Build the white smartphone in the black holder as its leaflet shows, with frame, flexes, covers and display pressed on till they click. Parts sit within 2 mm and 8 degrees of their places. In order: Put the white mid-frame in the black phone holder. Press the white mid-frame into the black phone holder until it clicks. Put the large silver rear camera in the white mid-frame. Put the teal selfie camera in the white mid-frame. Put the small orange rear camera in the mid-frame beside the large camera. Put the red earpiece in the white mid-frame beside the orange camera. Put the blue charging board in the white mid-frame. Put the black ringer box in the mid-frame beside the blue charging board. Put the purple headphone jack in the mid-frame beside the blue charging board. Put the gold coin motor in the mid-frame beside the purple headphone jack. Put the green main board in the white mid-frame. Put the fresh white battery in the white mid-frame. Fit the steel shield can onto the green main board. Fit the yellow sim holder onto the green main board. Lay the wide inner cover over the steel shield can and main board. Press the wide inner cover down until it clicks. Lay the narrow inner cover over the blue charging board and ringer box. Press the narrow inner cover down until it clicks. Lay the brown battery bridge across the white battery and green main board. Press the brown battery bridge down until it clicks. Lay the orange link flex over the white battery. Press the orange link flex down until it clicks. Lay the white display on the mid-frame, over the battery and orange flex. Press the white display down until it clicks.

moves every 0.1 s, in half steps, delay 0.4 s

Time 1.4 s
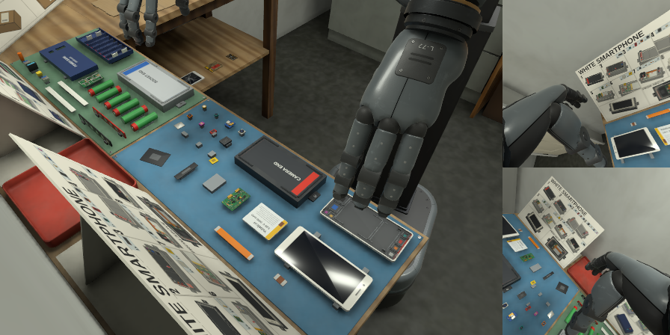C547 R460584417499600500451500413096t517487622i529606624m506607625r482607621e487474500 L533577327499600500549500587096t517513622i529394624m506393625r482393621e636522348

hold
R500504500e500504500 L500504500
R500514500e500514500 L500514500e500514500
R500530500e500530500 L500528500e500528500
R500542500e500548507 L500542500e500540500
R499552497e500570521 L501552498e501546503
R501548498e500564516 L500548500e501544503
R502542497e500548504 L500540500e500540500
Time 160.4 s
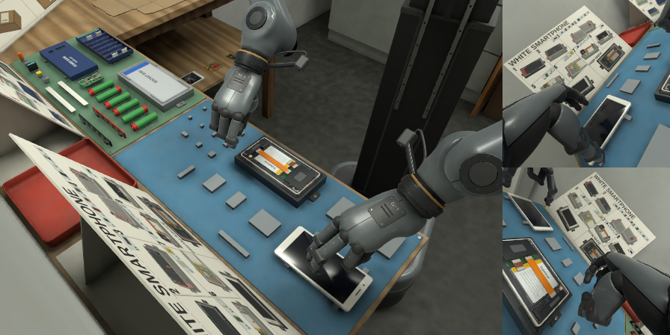C547 R489633393484598490460484410006t517531607i525562609m506544575r487540567e494560504 L534633330486599498590514542085t516504624i528403625m506403624r487459567e630531342

R448498518490466497500 L490522501500478493500
R445498519490464497500 L495522501499488497500
R446498517490464494500 L500514500
R449498516492464493500e487504471 L501506498500498500500
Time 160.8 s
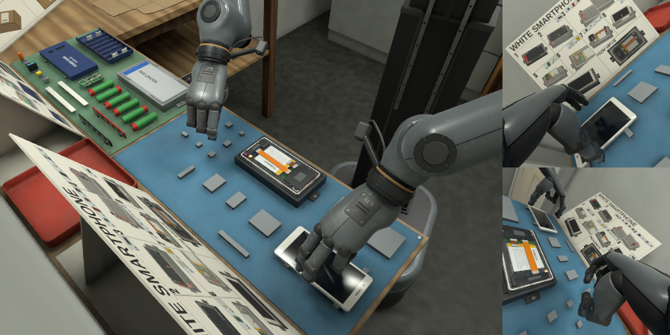C547 R477633397492598480485479404006t517531607i525562609m506544575r487540567e491549508 L530635331494600499576505565085t516504624i528403625m506403624r487459567e625538345

R454498515493470496500e488510470 L500500500
R465500512493476496500
R480498507495486497500
hold
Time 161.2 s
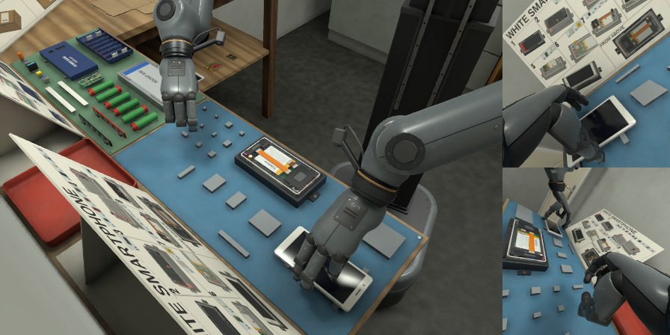C547 R465632401501596471509471405006t517531607i525562609m506544575r487540567e488546505 L528640331498600498569503573085t516504624i528403625m506403624r487459567e621542347

hold
R503500499
hold
hold
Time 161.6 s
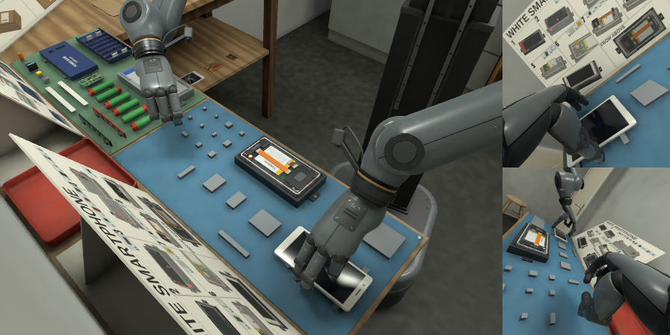C547 R458631403509594467525466409006t517531607i525562609m506544575r487540567e486548499 L528640331498600499568503573085t516504624i528403625m506403624r487459567e620542347

L500510500498500499500
L498520499499500497500
L499522502
L500516500
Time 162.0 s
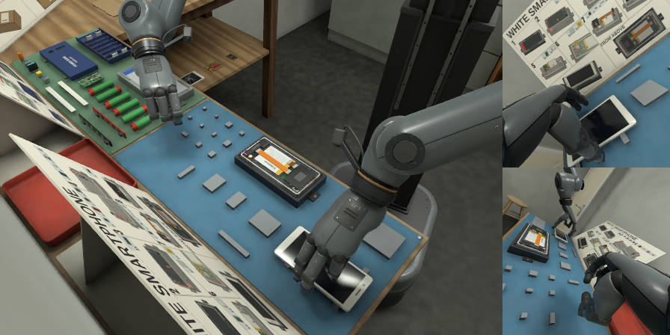C547 R458631403509594468525466409006t517531607i525562609m506544575r487540567e486548499 L528640331498600499568503573085t516504624i528403625m506403624r487459567e620542347

L500510500
L500504500
L500502500
hold
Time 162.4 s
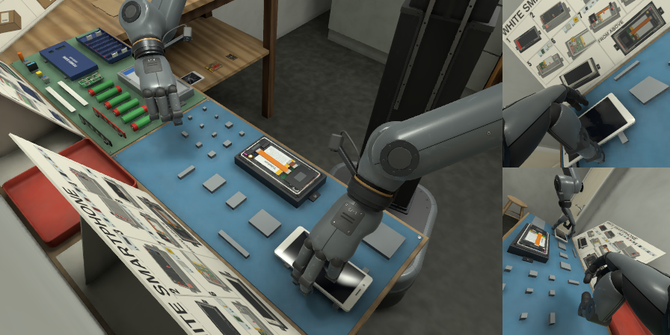C547 R458631403509594468525466409006t517531607i525562609m506544575r487540567e486548499 L528643331499600498568502573085t516504624i528403625m506403624r487459567e619544348

hold
hold
Lt500496500i499505500m500506500
Lt500490500i499511500m500512500
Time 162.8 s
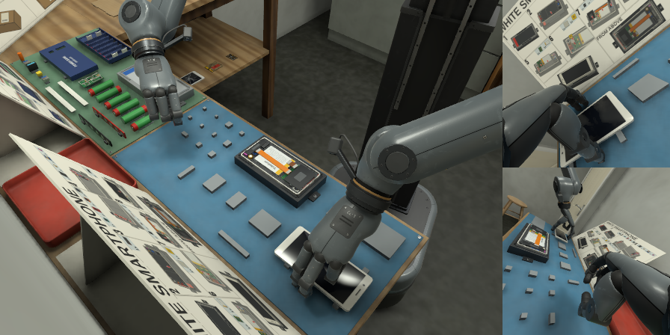C547 R458631403509594468525466409006t517531607i525562609m506544575r487540567e486548499 L528644331499600498568502573085t516504624i528403625m506403624r487459567e618545349

Lt500490500i499512500m500512500
Lt500490500i499510500m500505500
Lt501500500i500499500m500501500
Lt501495501i500500501m500501500r500500499
Lt501491501i500502500m500504500r500500497
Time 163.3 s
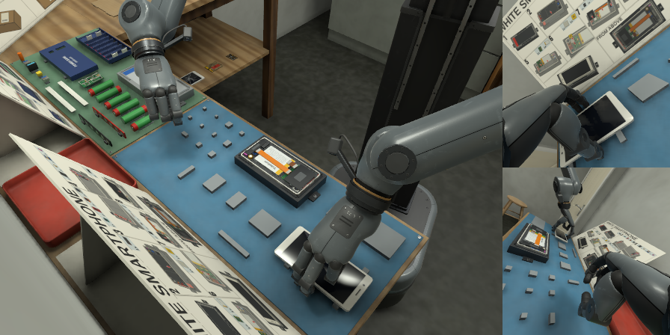C547 R458631403509594468525466409006t517531607i525562609m506544575r487540567e486548499 L528644331499600498568502573072t517498624i527410625m506410624r487459567e618545349

Lt500489501i500505500
L500492500r500500497
L500478500m500505499r500500497
L498462508t500491500r500500497
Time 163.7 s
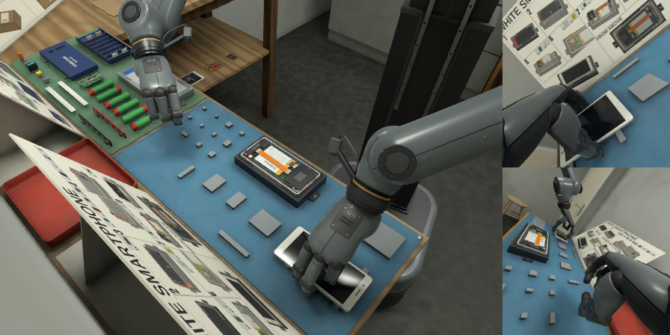C547 R458631403509594468525466409006t517531607i525562609m506544575r487540567e486548499 L528644331499600498568502573070t517498624i527411625m506411625r487459566e618545349

L496450523i500505500r500500497
L489458542500502500500
L481480565m500505500r500500497
L475494583
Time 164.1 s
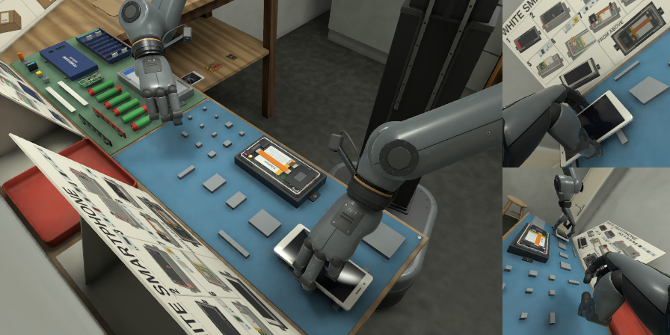C547 R458631403509594468525466409006t517531607i525562609m506544575r487540567e486548499 L528641331499600498568502573069t517497624i527412625m506412624r487459562e619543348

L473500595
L471500597r500499498
L473500598
L473500598500502500500
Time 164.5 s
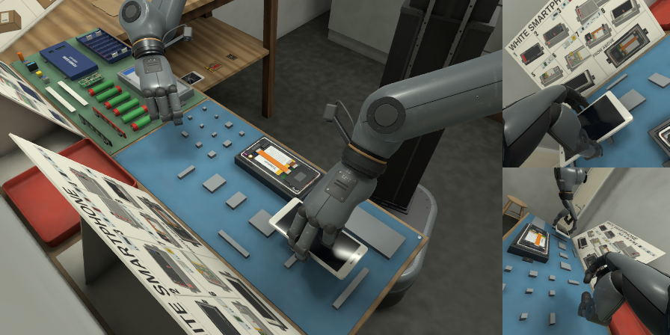C547 R458631403509594468525466409006t517531607i525562609m506544575r487540567e486548499 L525634342499600498569502572069t516497624i527412625m506412624r487459559e619539347

L472500600
L472500592
L477500579e465520533
L485504558
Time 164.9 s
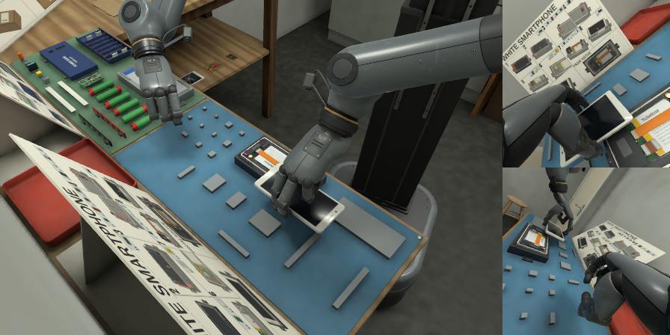C547 R458631403509594468525466409006t517531607i525562609m506544575r487540567e486548499 L519634363499600498569502572069t516497624i527412625m506412624r487458557e610541351

L492512534
L496512514
hold
L500502500
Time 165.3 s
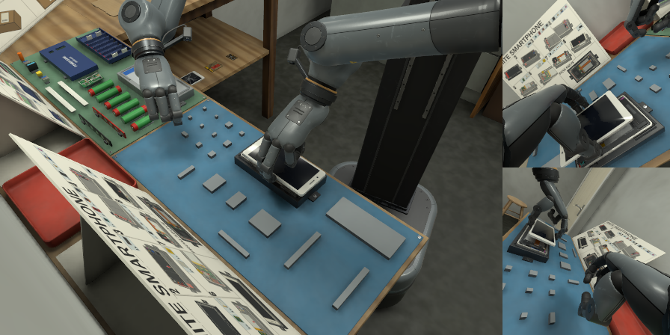C547 R458631403509594468525466409006t517531607i525562609m506544575r487540567e486548499 L514635382499600499569502572069t516497624i527412625m506412624r487458557e601545358

hold
hold
L502506501
L502512501
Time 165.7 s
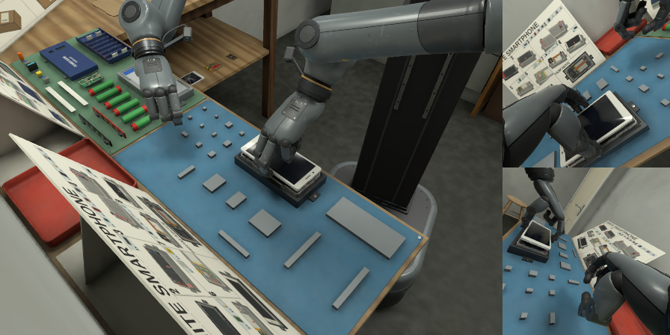C547 R458631403509594468525466409006t517531607i525562609m506544575r487540567e486548499 L513636384499600499569502572069t516497624i527412625m506412625r487458557e599547361

L502512501
L502508501499500502500
hold
L500502500
hold
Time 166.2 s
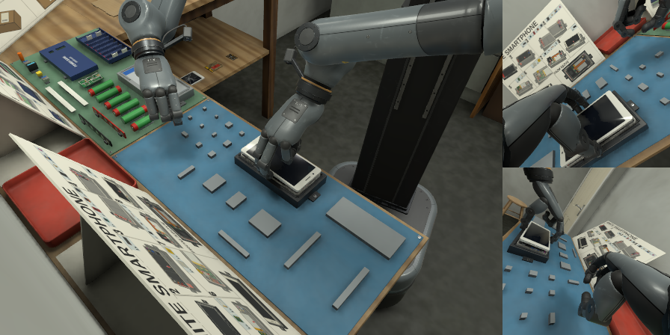C547 R458631403509594468525466409006t517531607i525562609m506544575r487540567e486548499 L513638385499600499570502572069t516497624i527412625m506412625r487458557e599548362

hold
hold
Lt501495500i500502500m500502500r500499500
Lt501500500i500501500m500501500r500500499
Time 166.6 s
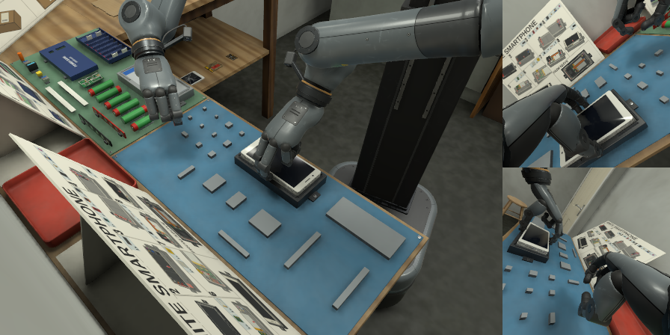C547 R458631403509594468525466409006t517531607i525562609m506544575r487540567e486548499 L513639385498600498569503572069t516497624i527412625m506412625r487458557e599548362

Lt500501500i500499500m500499500r500501500
Lt500501500i500498500m500498500r500501500
Lt499502500i500497500m500497500
Lt500502500i500497500m500497500
Li500497500m500497500r500500501
Li500497500m500496500r500501505
L500496500t500499500m500497500r500500507
L500490500t500499500r500500507
L500484500i500499500r500500505
L500482500r500501503
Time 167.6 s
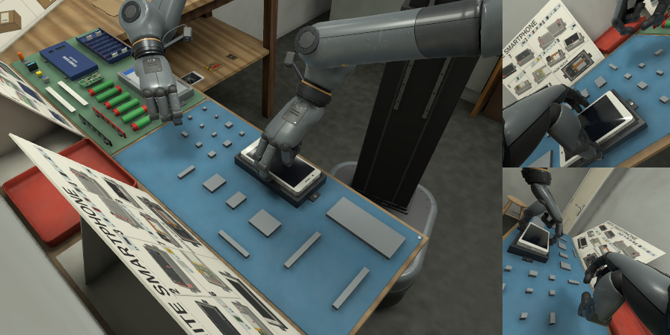C547 R458631403509594468525466409006t517531607i525562609m506544575r487540567e486548499 L513639385498600498569503572077t517501624i528408625m506408625r487459557e599548362

L500486500
Lr500500501
L503498499
Lt500497500i500503500m500503500r500500501
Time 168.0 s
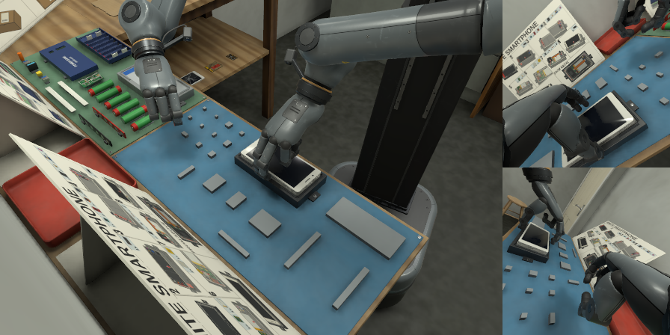C547 R458631403509594468525466409006t517531607i525562609m506544575r487540567e486548499 L513637385498600498570503572078t517501624i528406625m506405625r487459564e599547362

Lt500492500i499508500m500508500
L500500500t500488500i499512500m500512500
Lt500488500i499512500m500512500
Lt500499500i500501500m500501500
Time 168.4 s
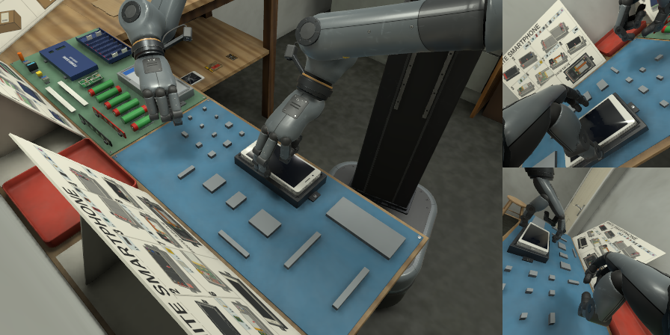C547 R458631403509594468525466409006t517531607i525562609m506544575r487540567e486548499 L513635385498600498570503572079t517501624i528406625m506405625r487460566e599546361

Lt500495500i500502500m500502500r500500499
Lt500498500i500504500m500504500r500499500
Li500505500m500505500
Lt500500499i500501500m500501500
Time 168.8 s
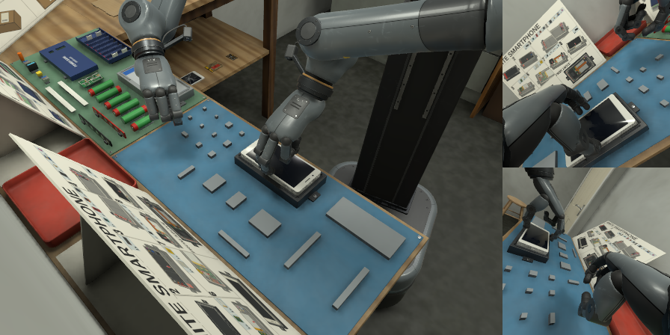C547 R458631403509594468525466409006t517531607i525562609m506544575r487540567e486548499 L513635385498600498570503572057t517490624i527417625m506416625r487460567e599546361

Lt500495500i500502500m500502500r500500499
L500500500t500499500i500501500r500501500
L500506500t500498501i500502500
L498512499
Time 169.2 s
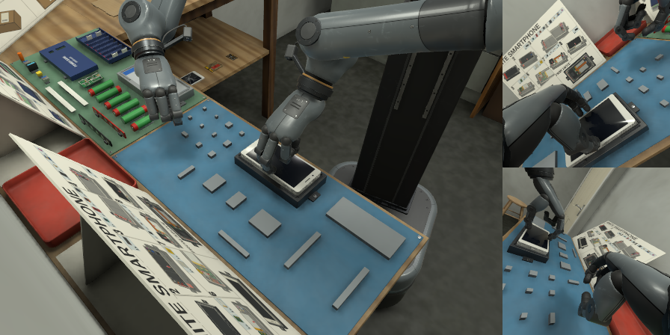C547 R458631403509594468525466409006t517531607i525562609m506544575r487540567e486548499 L513635385498600498570503572050t517487624i526421625m506420625r487459566e599546361

L498516499
L501522498t500499500
L503528499i500499500
L504532498t501499500
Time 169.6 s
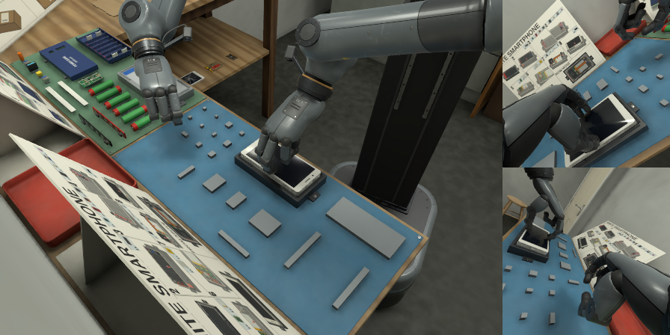C547 R458631403509594468525466409006t517531607i525562609m506544575r487540567e486548499 L513636385498600498570503572046t517485624i526422625m506422625r487460567e599546361

L502534497t502499500
L502532497497500501500
L504532498t503498500m500499500
hold
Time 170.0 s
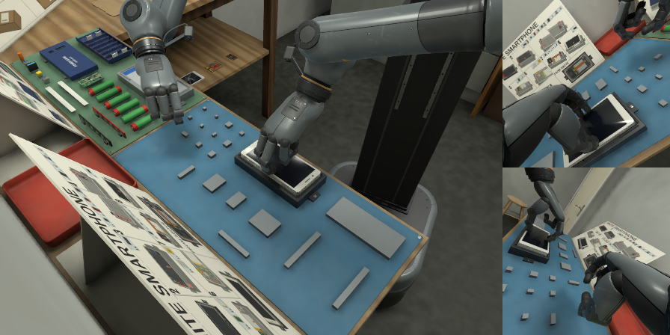C547 R458631403509594467525466409006t517531607i525562609m506544575r487540567e486548499 L513637385498600499570502572046t515485623i526422625m506422625r487460567e599547362

L504530498t504498501
L504518498
L505500496t504501501i500496500m500496500
L509474489t504509501i501490500m500490500
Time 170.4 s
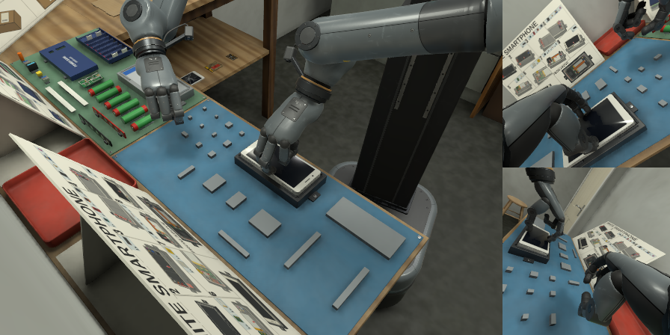C547 R458631403509594467525466409006t517531607i525562609m506544575r487540567e486548499 L513637385498600500570501572047t515485623i526422625m506422624r487460567e599547362

L519450483t502517500i501485500m500486500
L540448470t499519500i501484500m500483500e544466456
L561462455t497515500i501489500m500487500
L573472443i501493500m500492500
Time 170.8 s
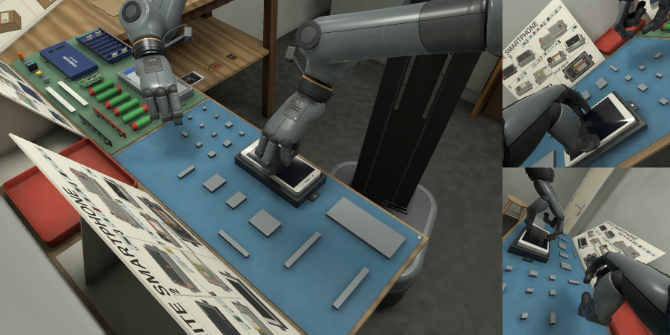C547 R458631403509594468525466409006t517531607i525562609m506544575r487540567e486548499 L513636385499600499570501572048t519485624i527420625m506420624r487460567e599547361

L576476438503500499500
L577476439
L580474438
L579474440
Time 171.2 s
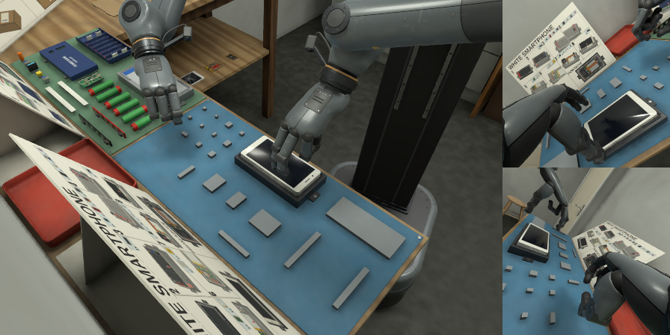C547 R458631403509594467525466409006t517531607i525562609m506544575r487540567e486548499 L523626377498600498570503572087t518506624i528402625m506402625r487460567e607540353

L576476440
L574476441
L567478444
L552484458
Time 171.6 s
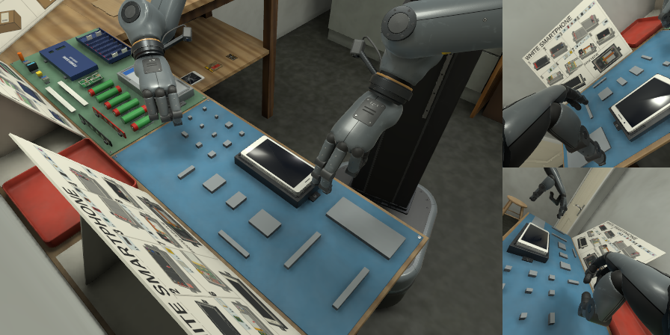C547 R458631403509594468525466409006t517531607i525562609m506544575r487540567e486548499 L540621363498600499570502571090t517507624i528400625m506400625r487460567e625531343

L534490473
L516494488
hold
hold
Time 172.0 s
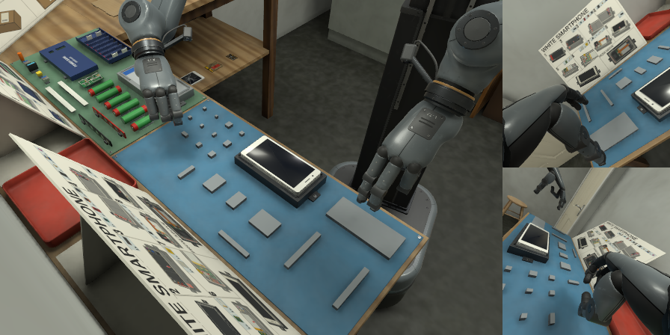C547 R458631403509594468525466409006t517531607i525562609m506544575r487540567e486548499 L555616351498600499570502572090t517507624i528400625m506400625r487460567e643522340

hold
hold
hold
hold
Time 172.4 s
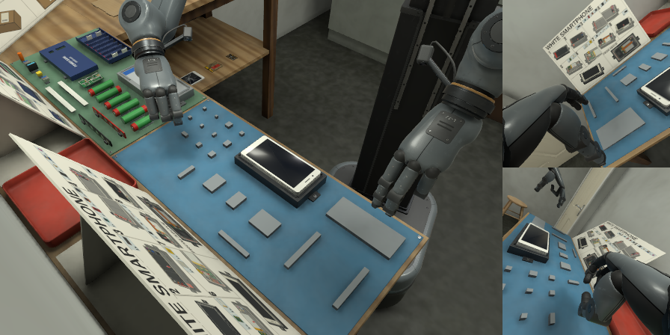C547 R458631403509594468525466409006t517531607i525562609m506544575r487540567e486548499 L558615349498600499570502571090t517507624i528400625m506400625r487460567e648520341

hold
hold
hold
hold
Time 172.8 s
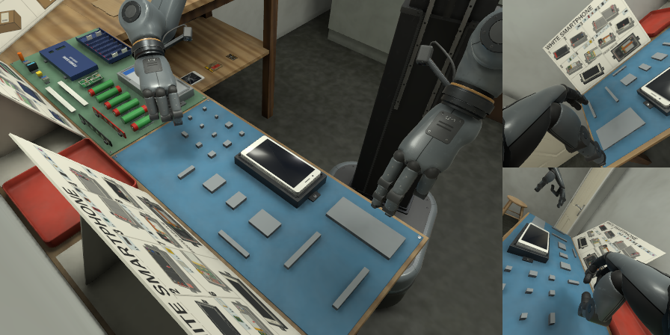C547 R458631403509594468525466409006t517531607i525562609m506544575r487540567e486548499 L558615349498600499570502571090t517507624i528400625m506400625r487460567e648520341

hold
hold
hold
hold
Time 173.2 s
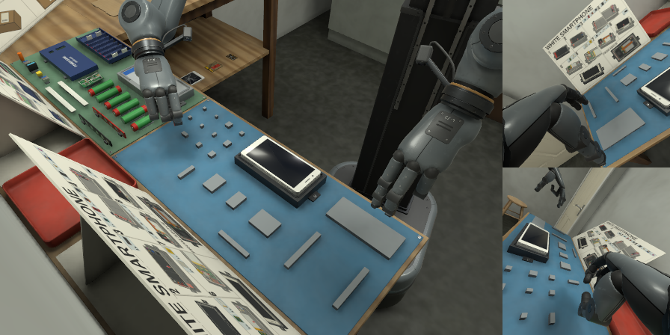C547 R458631403509594468525466409006t517531607i525562609m506544575r487540567e486548499 L558615349498600499570502571090t517507624i528400625m506400625r487460567e648520341

done
